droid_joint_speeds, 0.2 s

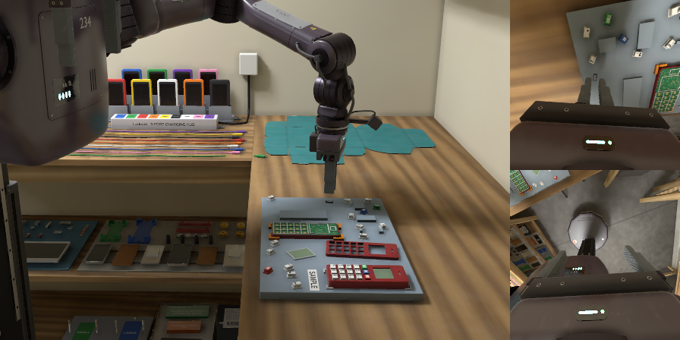R joints 169 40 -100 133 -73 72 -170, 230 -105 401, 0 0 -100, 0 -100 0, 110. L joints 107 64 -125 91 -69 7 -61, 476 406 53, 0 0 -100, 4 -100 0, 14. Torso joints 702. Base. Camera 697 -893 530, -27 91 -32, 96 29 0

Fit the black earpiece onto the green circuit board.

[0.00, 0.00, 0.00, 0.00, 0.00, 0.00, 0.00, 0.00, -0.08, -0.02, -0.01, -0.04, 0.08, -0.02, -0.01, 0.88, 0.000, 0.000, 0.000, 0.00]
